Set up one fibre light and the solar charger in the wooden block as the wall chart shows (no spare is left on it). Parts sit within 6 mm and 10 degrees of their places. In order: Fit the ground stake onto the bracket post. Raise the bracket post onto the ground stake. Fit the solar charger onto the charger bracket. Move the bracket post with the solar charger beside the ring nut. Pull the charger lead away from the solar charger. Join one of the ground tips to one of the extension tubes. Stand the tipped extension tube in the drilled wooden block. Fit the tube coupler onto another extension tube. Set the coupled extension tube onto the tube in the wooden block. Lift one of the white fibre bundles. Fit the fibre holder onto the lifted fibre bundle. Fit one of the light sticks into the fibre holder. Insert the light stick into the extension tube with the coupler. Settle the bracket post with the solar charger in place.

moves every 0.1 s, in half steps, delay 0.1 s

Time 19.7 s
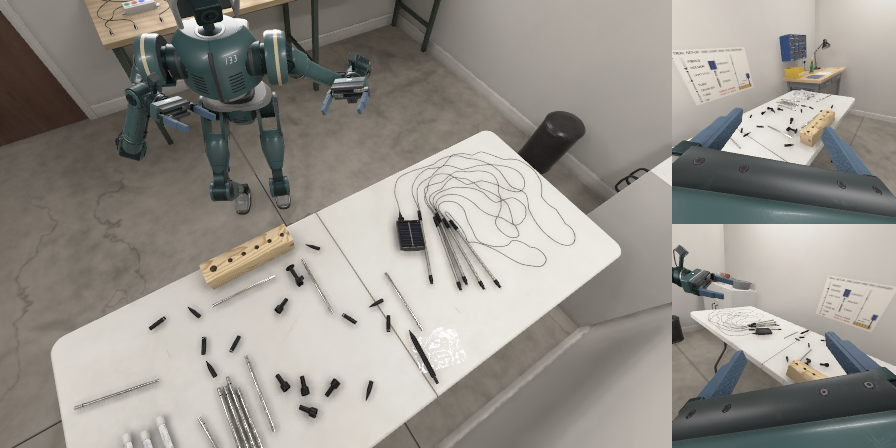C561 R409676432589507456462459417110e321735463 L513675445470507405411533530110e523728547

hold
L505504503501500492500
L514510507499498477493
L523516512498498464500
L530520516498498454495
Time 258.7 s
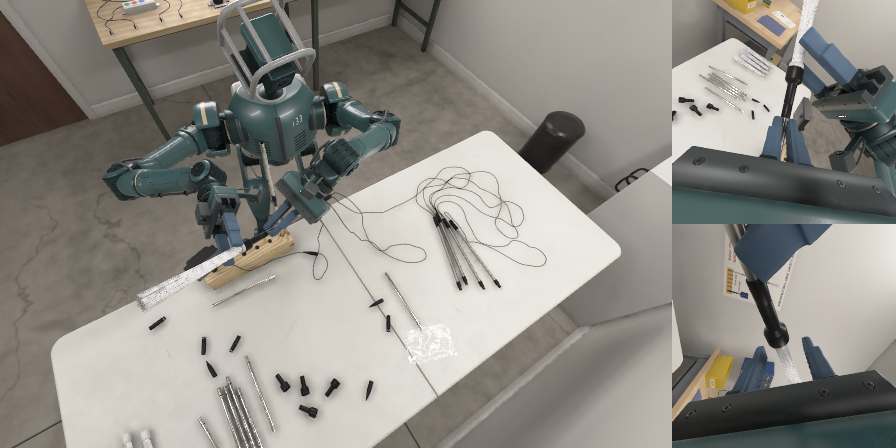C561 R454643312539490408541413527050e369679381 L471656331431555452432475569008e541662415

R491498521
R483494538
R480494544
R483494541503498495500 L498496501498500501500
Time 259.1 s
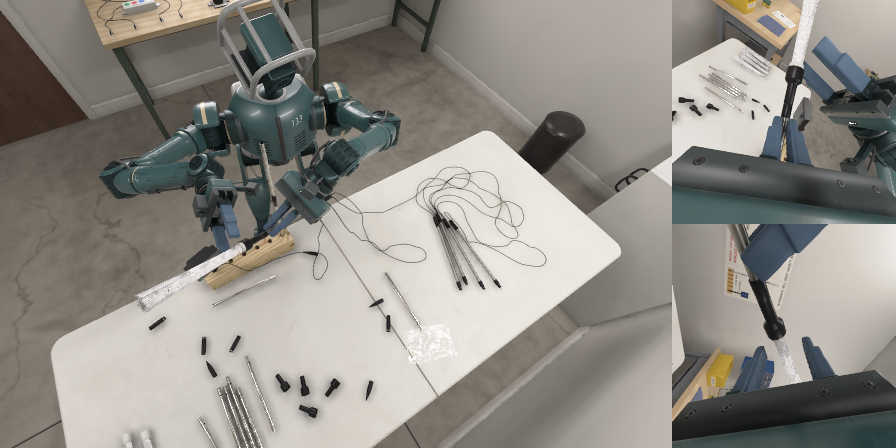C561 R451642318539490408541413527050e365679384 L471656331431555452432475569008e541662415

R490496535521488469500 L495478504490506503500
R495498528538478443503 L492454509481516508500
R500500518543476437500e484516506 L487434516472522513500
R501500510543478442500 L484420519465526517500
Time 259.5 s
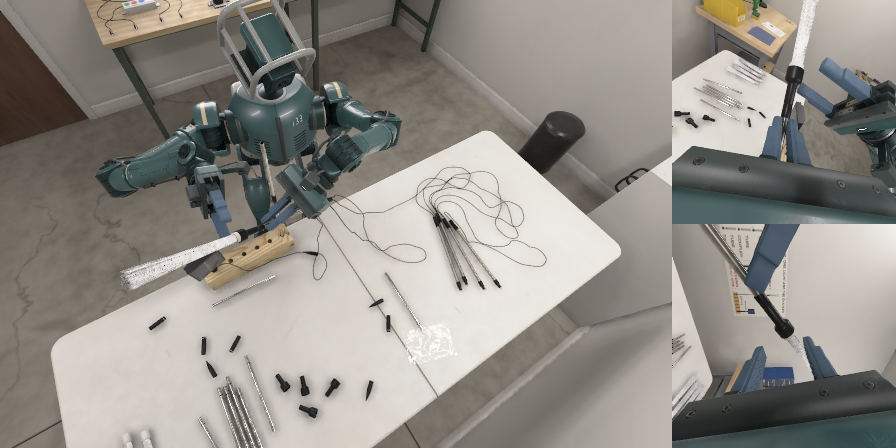C561 R450641324548495412507401509053e361682385 L469647333424545453441480578008e541663414

R504498507542480448500 L481404524456528522500e502506496
R504500507542482451500 L478394527450528525500
R504500507543484452500 L481390527447526527500
R504500507545486454503 L481390527445524529500
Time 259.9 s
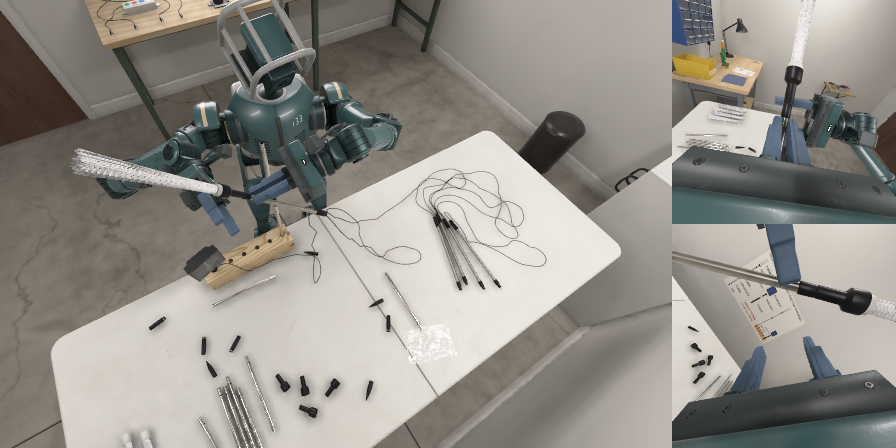C561 R451641326559501419471407477053e360684385 L465625338410515460460503592008e540665413

R504500507547486457500 L481394530445518529500
R504498507549486458500 L477398538445514529500
R504498507549488458500 L472418548450512527500
R507498508550490460500 L469440553456508525500
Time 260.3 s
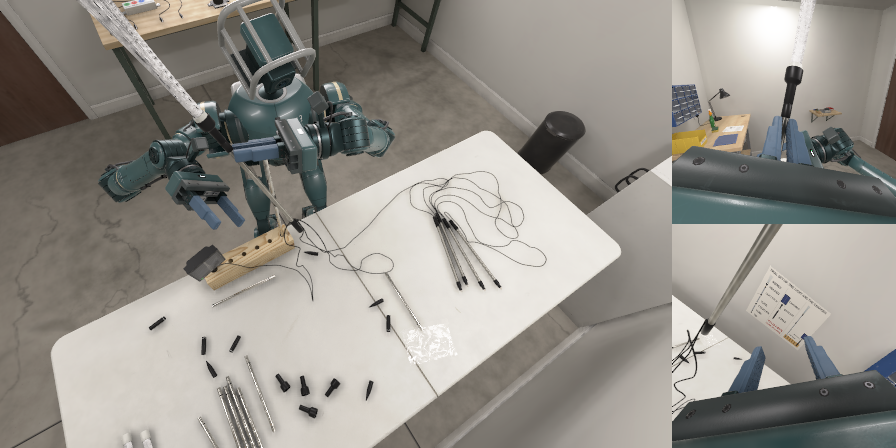C561 R452641328568508428448435444056e361686384 L459605346406482472467532589008e535667410

R505498506551492461500 L471460552464506523500
R505498506552492463500e507496496 L477472544473504518500
R505498506554492464500 L487486525485502510500
R505496506555494466503 L494496508494500502500
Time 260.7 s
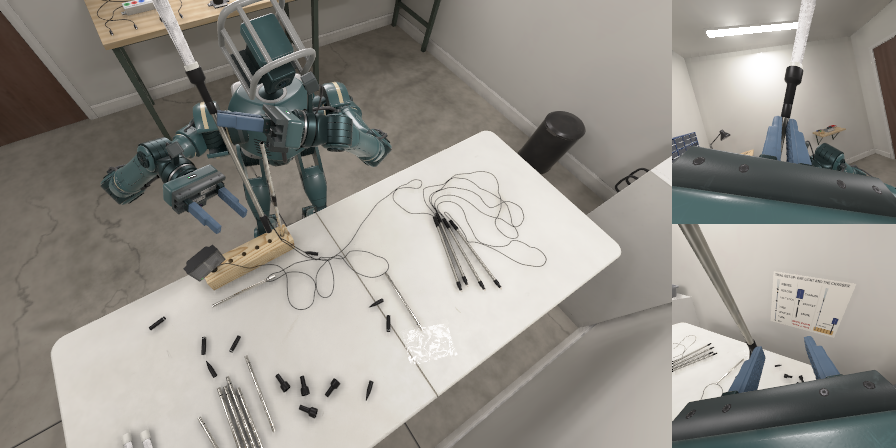C561 R453640329576514437440478423056e363686383 L454598355408465480465545582008e534673407

R505498506558494469500 L498500501
R505498506558496469500
R505496506559498470500
R507498508559498473500
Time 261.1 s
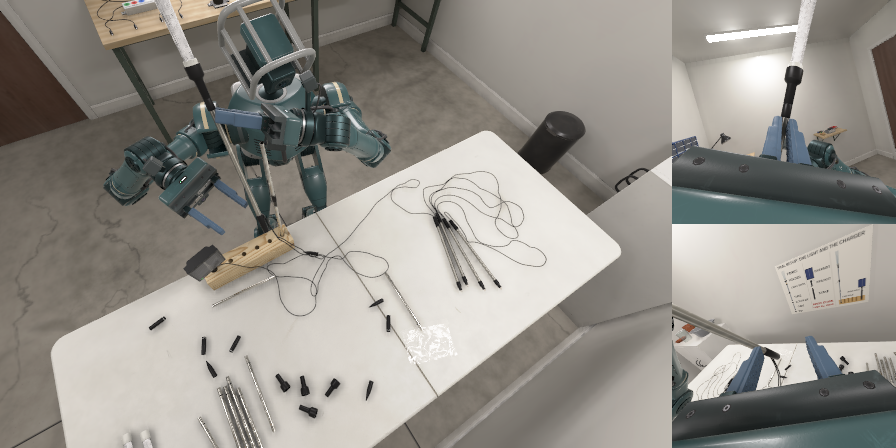C561 R454639330583521447444527422059e366685381 L454598355408465480465546581008e534673407

R505496506560498475500
R505496506561498476500
R505496506563500478500
R505498506562502481500
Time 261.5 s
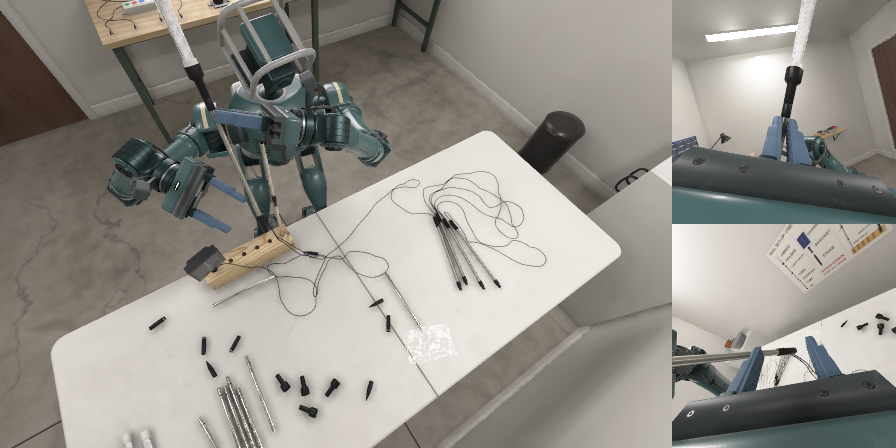C561 R455639332588526460454568444059e370683380 L454598355408465480465546581008e534673407

R505496506562502483500
R504496505564502485500
R504498505565504486500
R504498507565506489500
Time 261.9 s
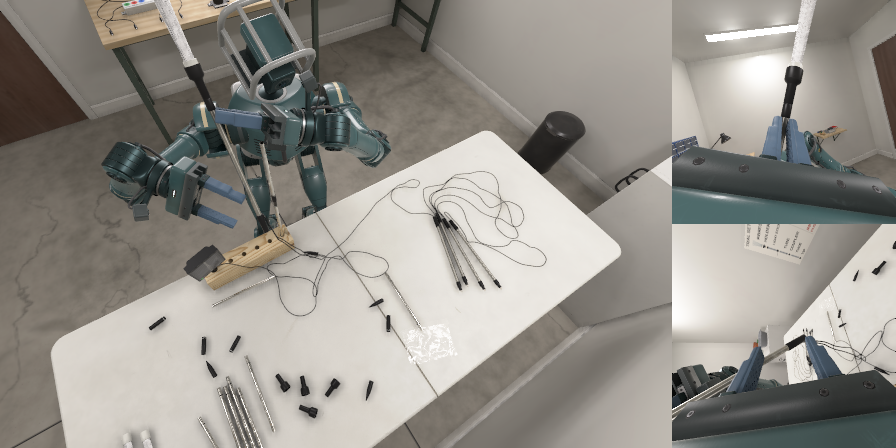C561 R456638333591532474464593489059e374680379 L454598355408466480465546581008e534673407

R504496507566506491500
R504496505564506492500
R504496505564506495500
R504498507566508496500
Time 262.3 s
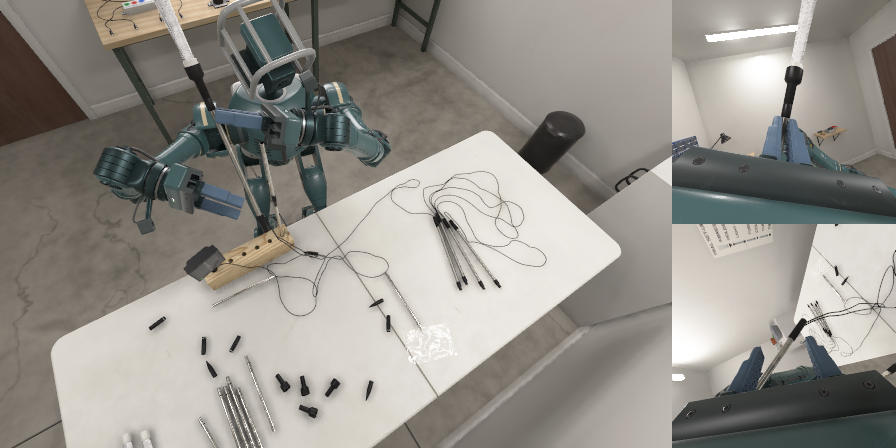C561 R457637334592536486469590530059e378676378 L454598355408466480465546581008e534673407

R504496507565508499500
R502496506564508501500
R504496505558508503500
R504498505555508506500
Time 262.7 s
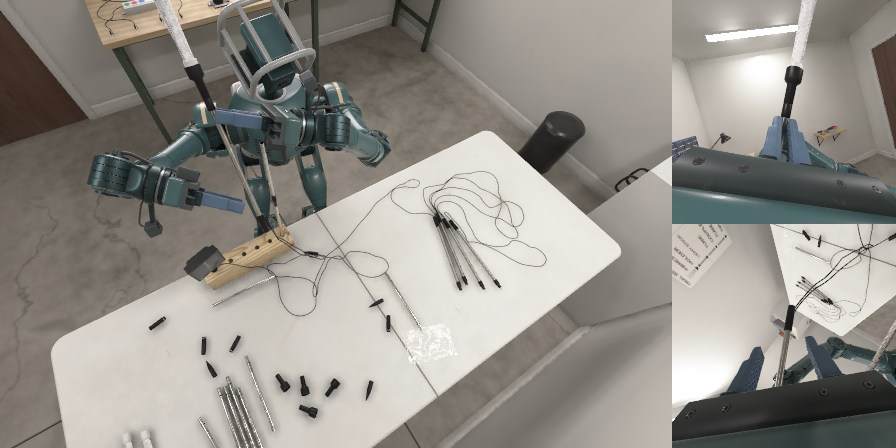C561 R457636335592540499472567569059e384672378 L454598355408466480465546581008e534673407

R502496506545508503500
R501498504534506503500
R498500501518504503500
hold
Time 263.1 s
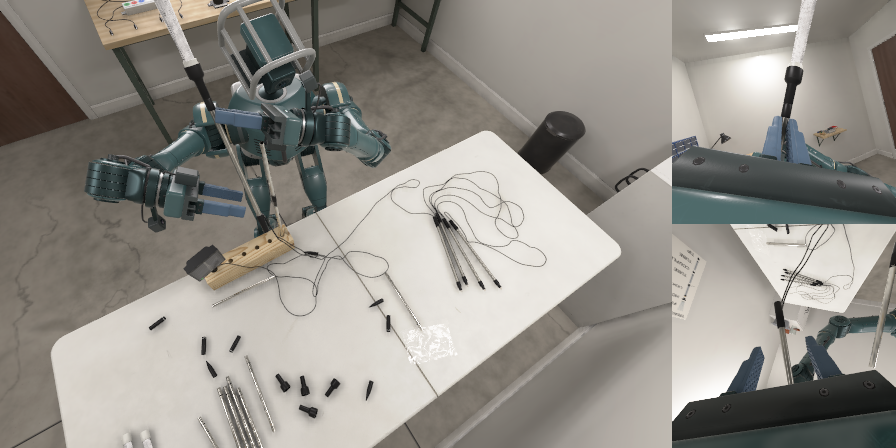C561 R458636336591541506474546585059e387669378 L454598355408466480465546581008e534673407

hold
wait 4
R513504500
R526508499
R537514500
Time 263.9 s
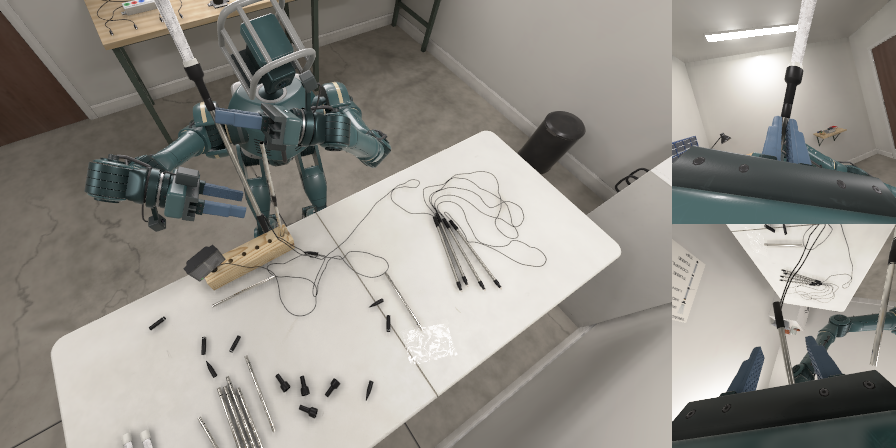C561 R460637336591541506474546585059e388669378 L454598355408466480465546581008e534673407

R539518503500500500475
R537516503
R528514502
R517508501
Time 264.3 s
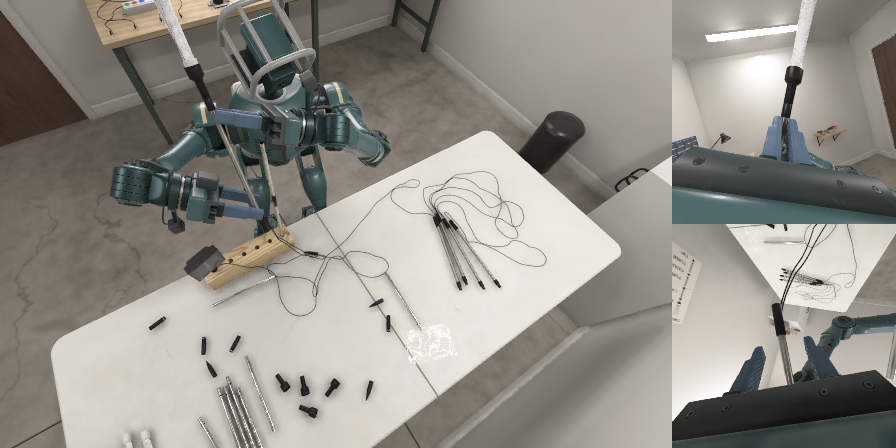C561 R468640336591541506474546585041e390671377 L454598355408466480465546581008e534673407

hold
hold
R500500500500500500466
hold
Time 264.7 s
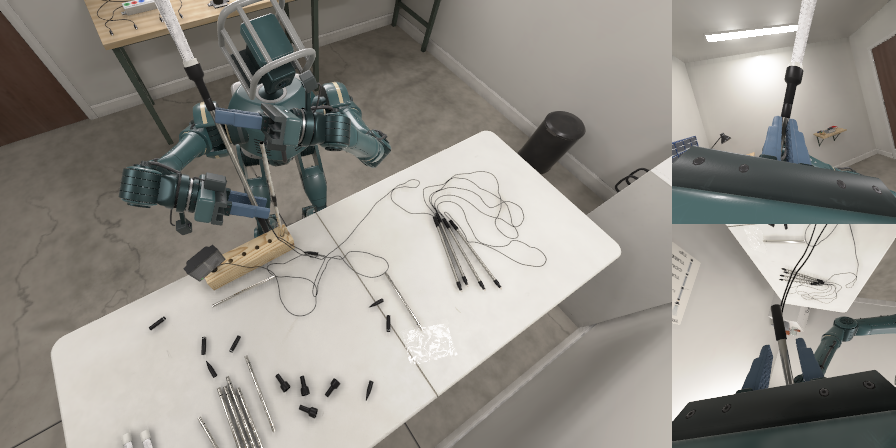C561 R469641336591541506474546585025e390671377 L454598355408466480465546581008e534673407

hold
hold
hold
hold
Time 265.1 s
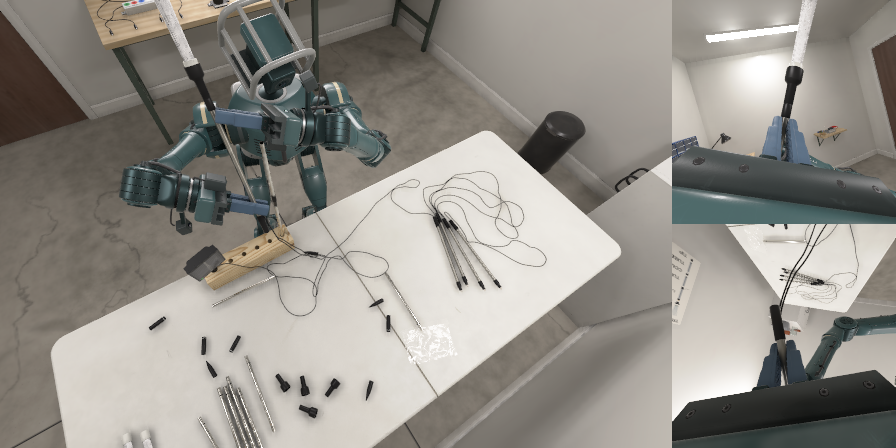C561 R469641336591541505474546585009e390671377 L454598355408465480464546581008e534673407

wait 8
L500500500500500500537
hold
hold
hold
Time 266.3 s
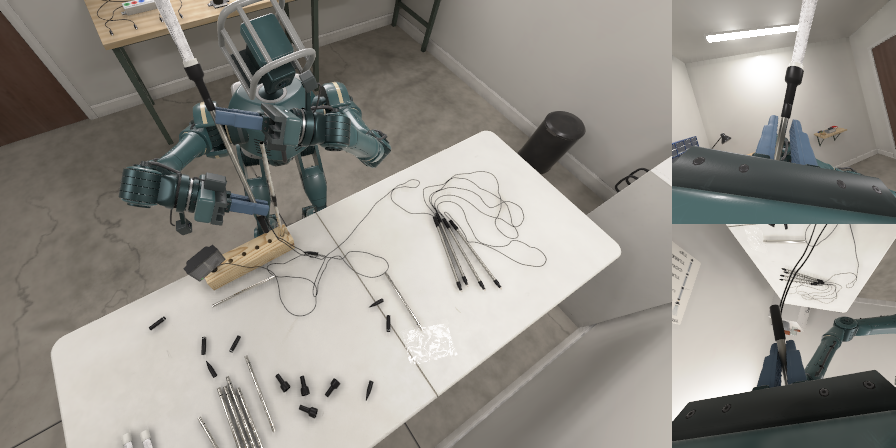C561 R469641336591541506474546585009e390671377 L454598355408465480464546581027e534673407

hold
hold
hold
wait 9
Re494496500 Le506498500
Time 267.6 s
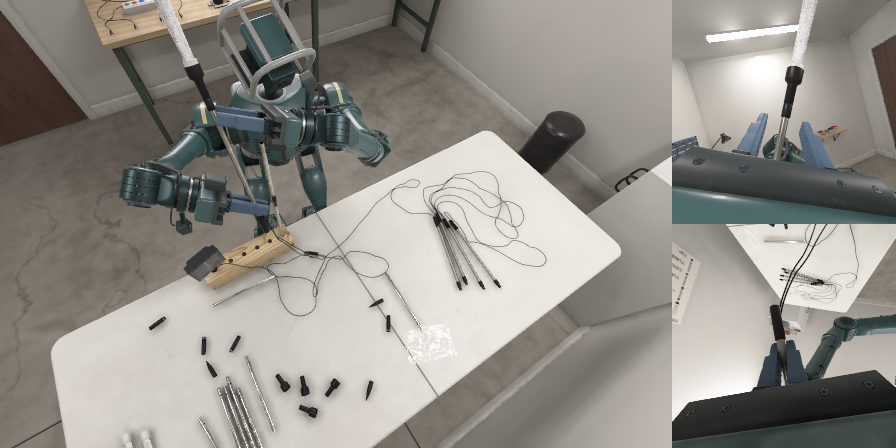C561 R469641336591541506474546585009e390671377 L454598355408465480464546581045e534673407

Re490496498 Le509498498
hold
R500502500e490498498 Le509498498
Re487496498 L500502500e511496498
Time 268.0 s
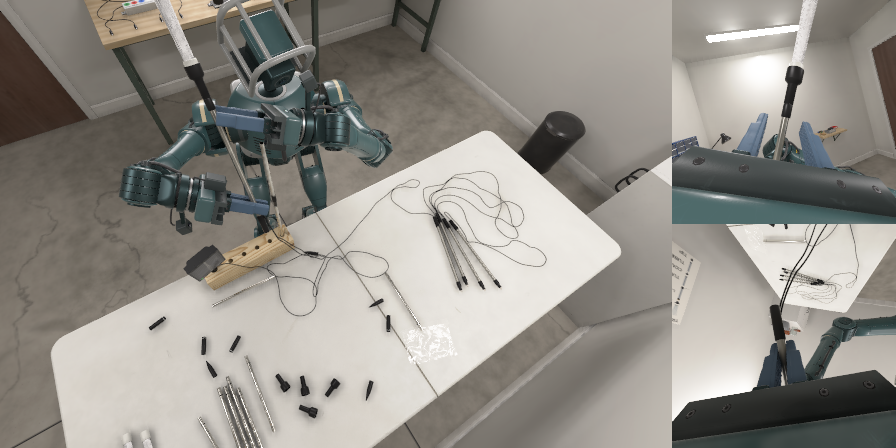C561 R469641336591541506474546585009e388671376 L454598355408465480464546581045e535672407

Re486494496 Le513496497
Re486494496 Le513498497
Re485494497 Le513496497
Re485492497 Le513494497
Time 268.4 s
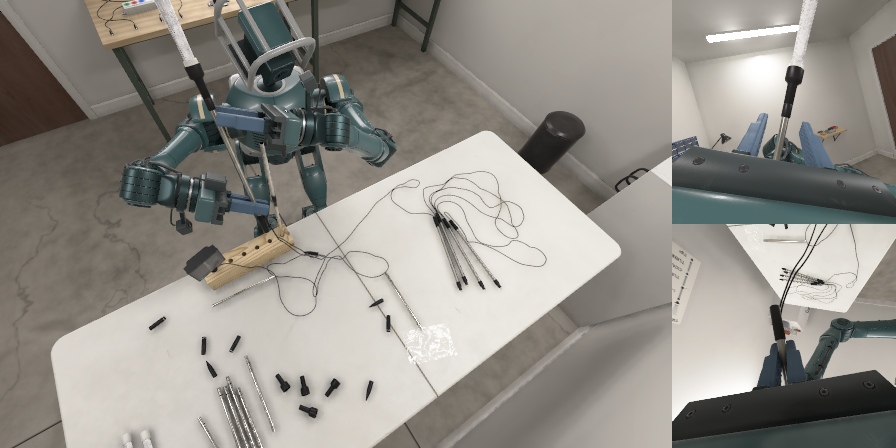C561 R469641336591541505474546585009e385669375 L454598355408465480464546581045e538671406

Re485490497 Le513494497
Re483490499 Le514494498
R498502501e483488499 Le513492500
R498502501e484488500 Le513494500
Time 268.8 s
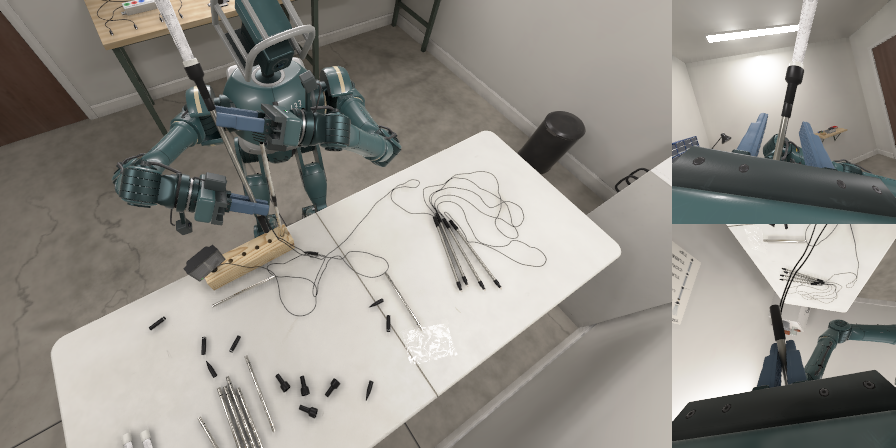C561 R469641336591541505474546585009e382667375 L454598355408465479464546581045e541670406

Re484488500 Le510494499
Re486486499 Le510492499
Re484484500 Le511492501
Re484484503 Le511492501
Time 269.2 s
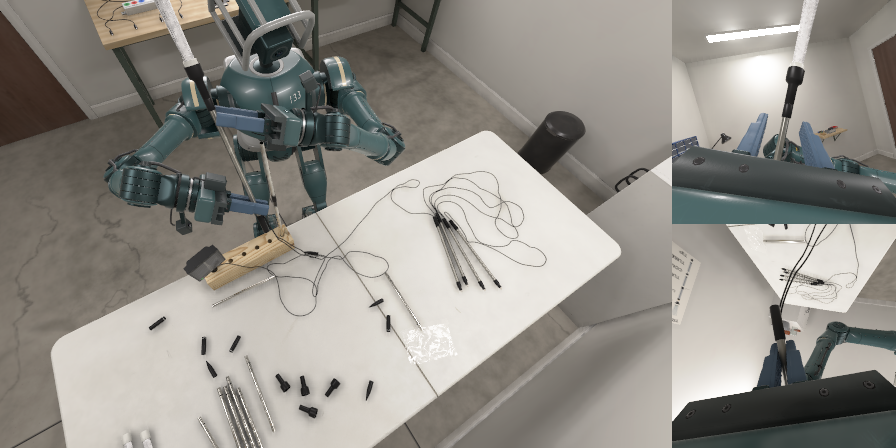C561 R469641336591542505474546585009e378664375 L454598355408465480464546581045e543668406

R500500500500498500500e486484502 L502502499e510492502
Re487484503 Le508492503
Re487482503 Le507492502
Re487484503 Le505492503
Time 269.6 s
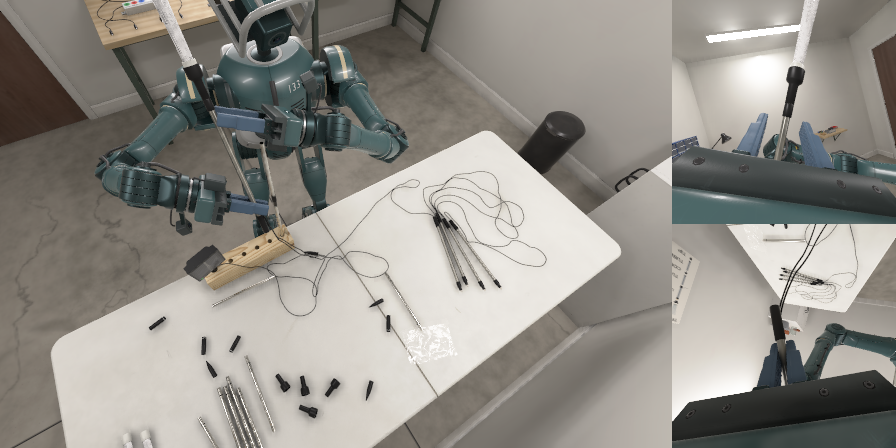C561 R469641336591542506473546585009e375661376 L454598355408465480464546581045e545666406

Re485482505 L500500500e507492505
Re485482505 Le505490506
Re487480506 L500500500e505490506
R498498501e487480506 Le504490507
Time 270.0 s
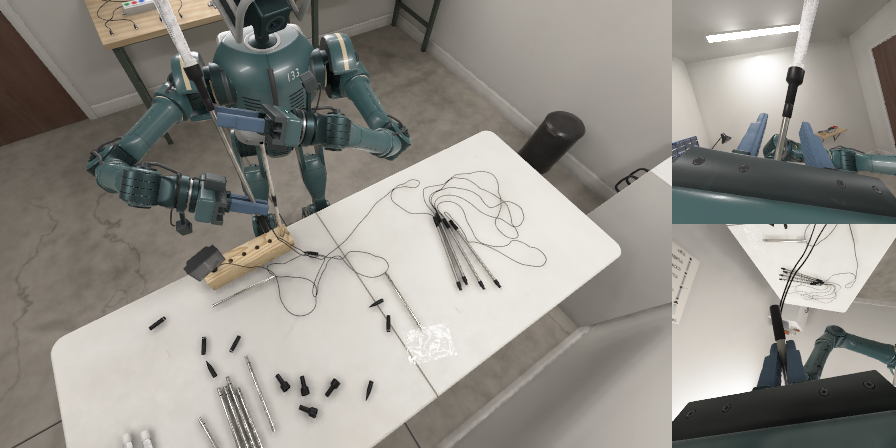C561 R469641336591542506474546585009e373657377 L454598355408465480464546581045e546664407

Re487480506 Le504490507
Re490480506 Le501492507
Re490478506 Le501492507
Re490480506 L500498500e501492507
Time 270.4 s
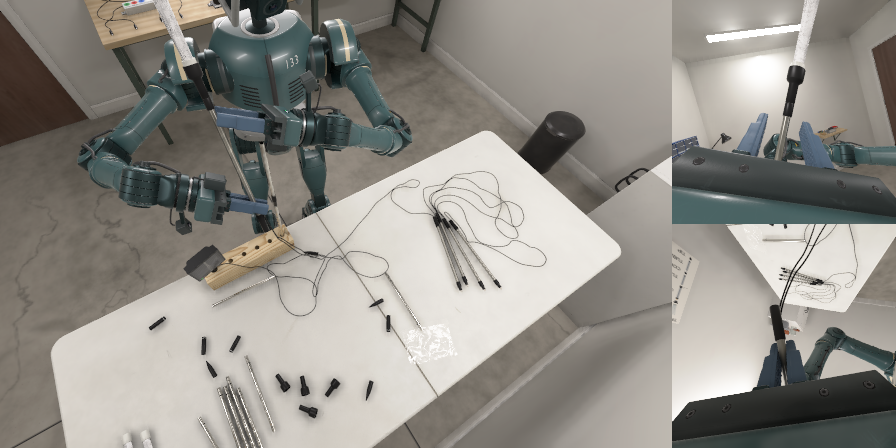C561 R469641336591542506473546585009e370652378 L454598355408465480465546581045e547662409

R500498500502500499500e492482507 Le501492507
Re494482505 Le499492508
Re492480507 Le501490510
Re494482505 Le499492508
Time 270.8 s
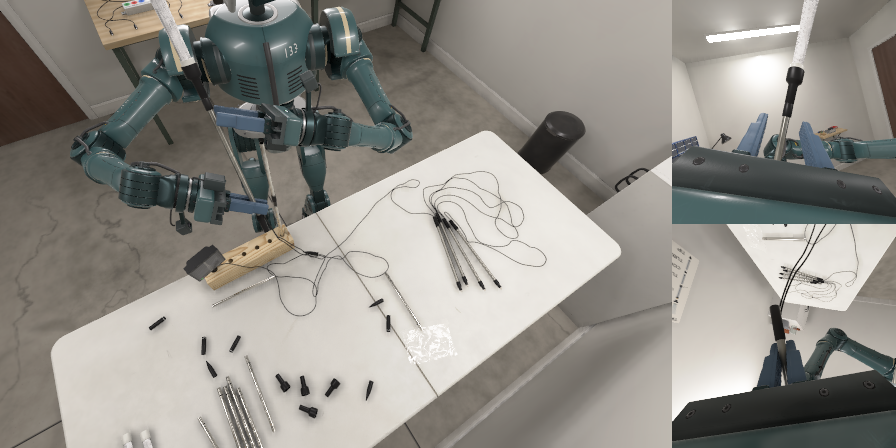C561 R469640336591541506474546585009e369648379 L454598355408465480465546581045e547661411

Re495486504 L500500500e498494507
Re497488503 Le500494506
Re497490503 L500498500e498494504
Le500494503
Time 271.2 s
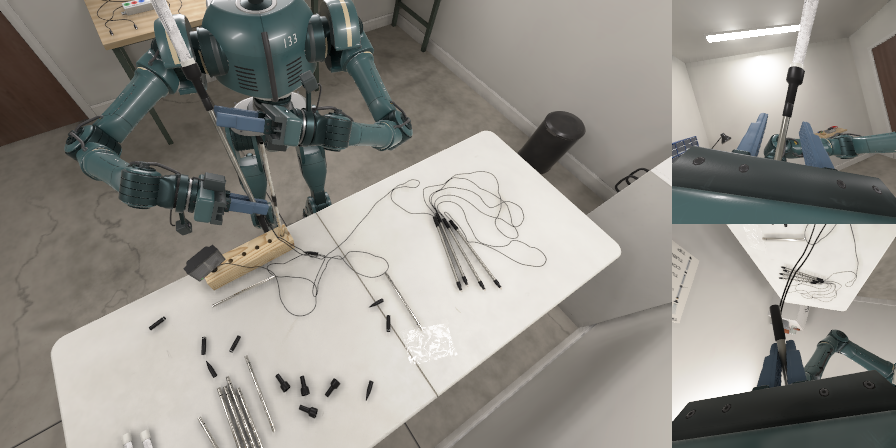C561 R469641336591541506474546585009e368646380 L454598355408466480465546581045e547659412

L500498500
R500498500e498494501 L500498500501500502500e500498503
hold
L500498500
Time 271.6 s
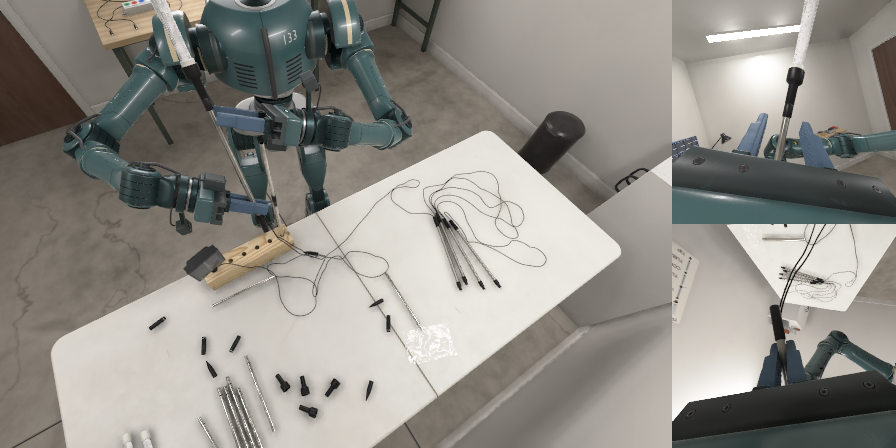C561 R469641336591541506474546585009e368644380 L454598355409465480464546581045e547659412

hold
R500498500
hold
hold
L525510505
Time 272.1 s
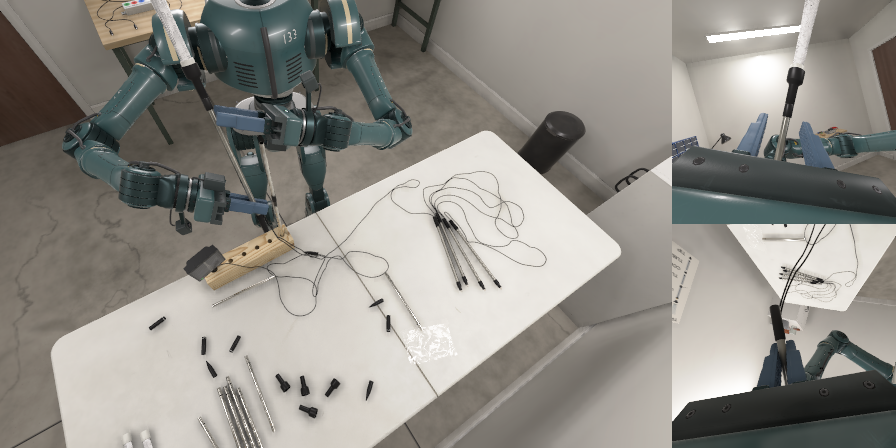C561 R469641336591541506474546585009e368644380 L455598355408465480465546582045e546659412

L552520511
L575534520503498500500
R503496503501500502500 L582548527506496500509
R502484517510502505500 L567574538515490503500
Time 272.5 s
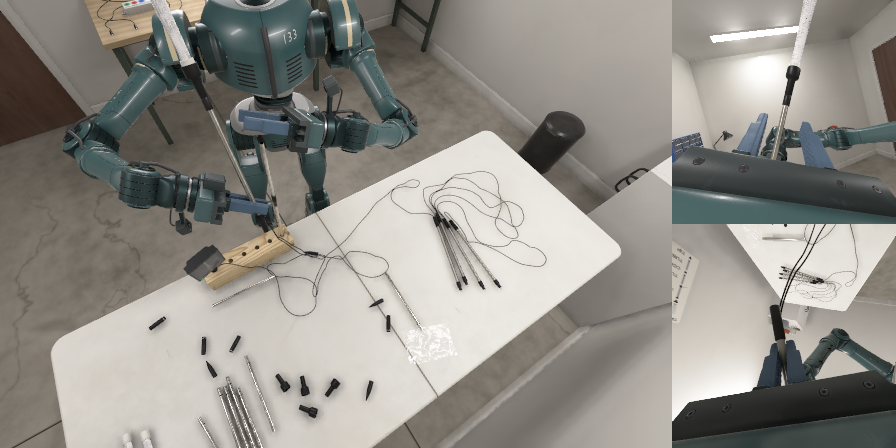C561 R469640336591542506474545585009e368644380 L468605359409466477463544582048e556666422

R503468531519504510500 L545598549525484505514
R504450547527506516500 L523612557531482505500
R506440556533508519500 L511616559532480507504
R506438559534510521500 L506618559532480509500
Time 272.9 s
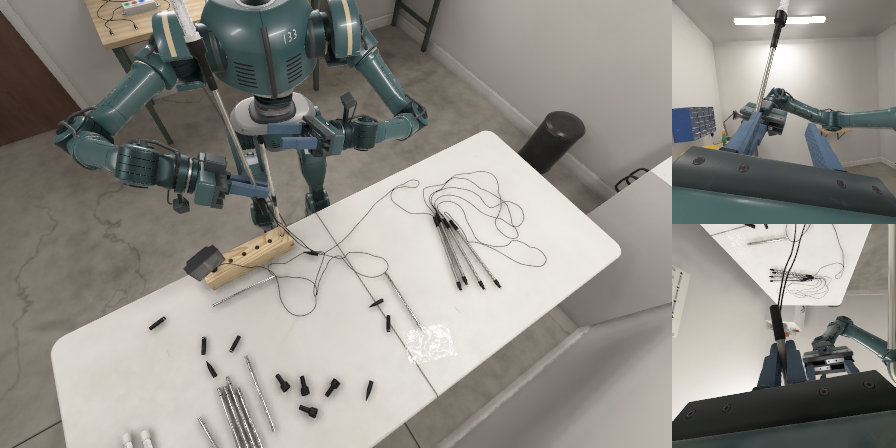C561 R470631346587549511474526593009e368636379 L475628370415469458450525583066e568676444

R506440559533510519500 L506616556529480509500
R505448551528508518500 L506610553526482509500
R503458540523506514500 L500592543523484509500
R501476520513504510500 L482556513518488506500
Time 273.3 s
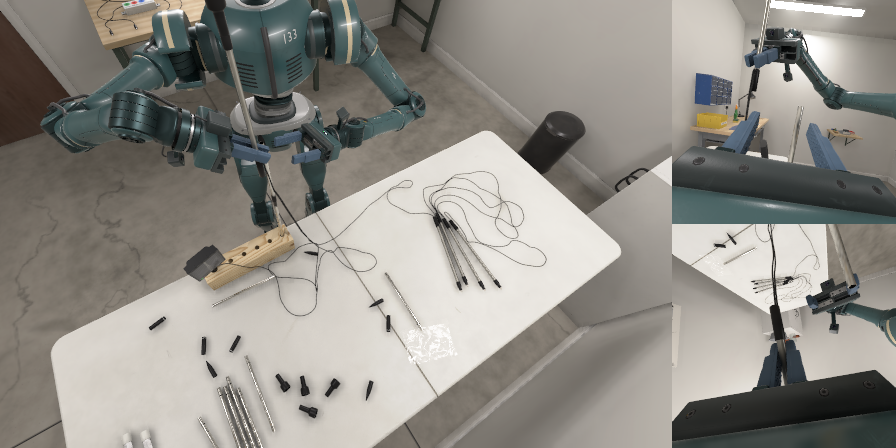C561 R471620356581557517478502598009e371626378 L476651382424473441438504578066e569684465

R501492507 L463520484510494502500
L472502479
hold
L500500500500500500500
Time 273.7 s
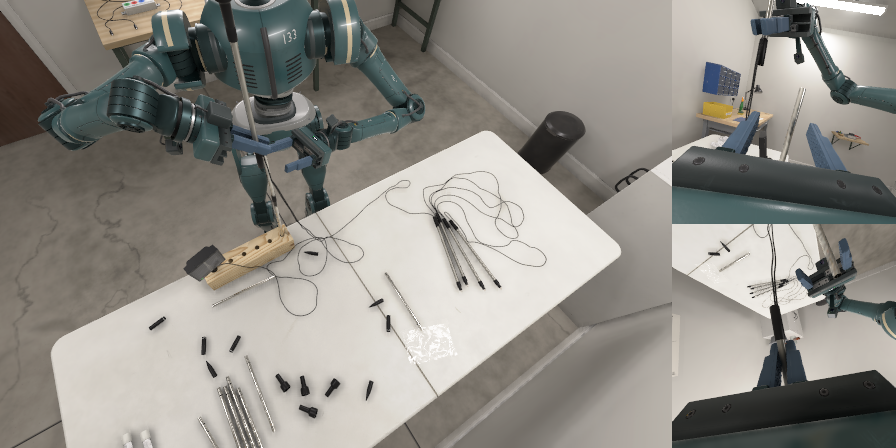C561 R471619357580558518479500598009e371625378 L471653379426474438436501576066e569683459

hold
hold
hold
hold
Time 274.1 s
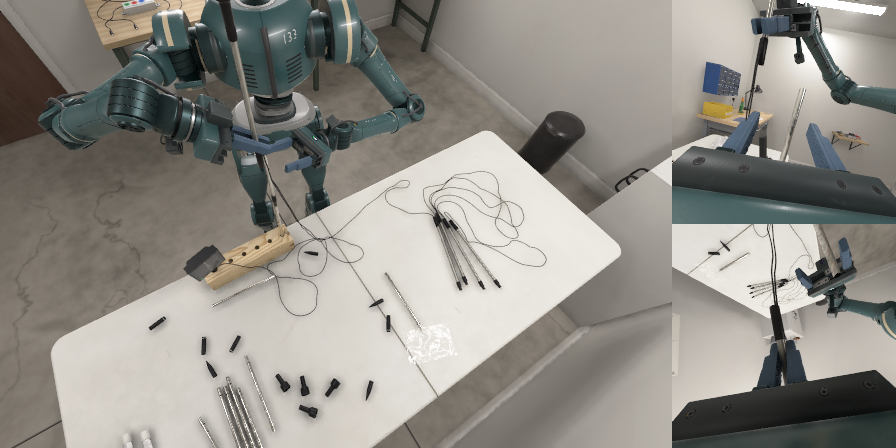C561 R471619357580558517479500598009e371625378 L471653379426474438436500576066e569683459

hold
hold
hold
hold
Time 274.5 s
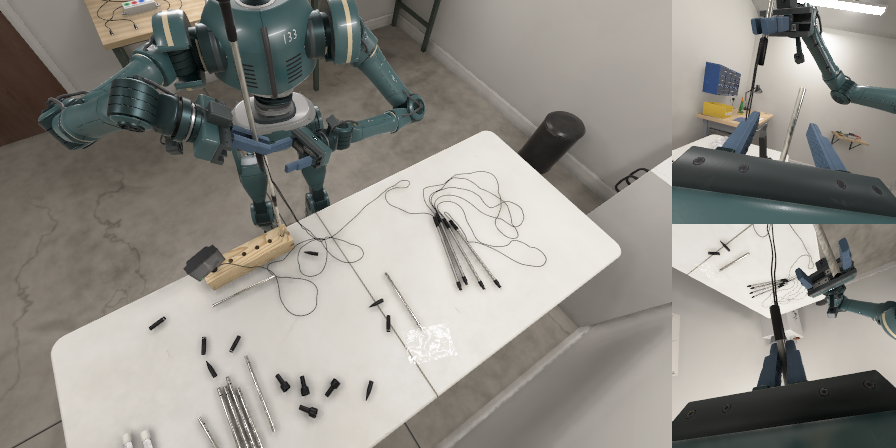C561 R471619357580558517479500598009e371625378 L471653379426474438436500576066e569683459

hold
L490498506497500500500
L476496512493498501500
L466492503493498501500
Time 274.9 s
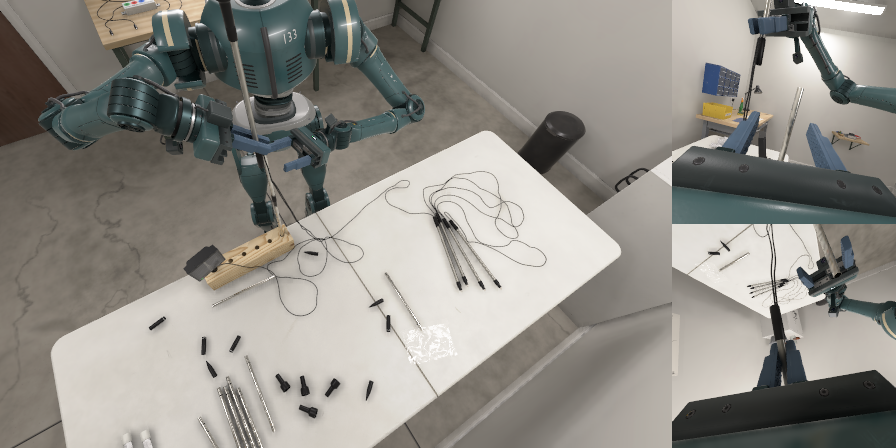C561 R471619357580558517479500598009e371625378 L468653380426473438435502576066e568684458

L463488487493498501468
L468488478
L475490480
L485494489
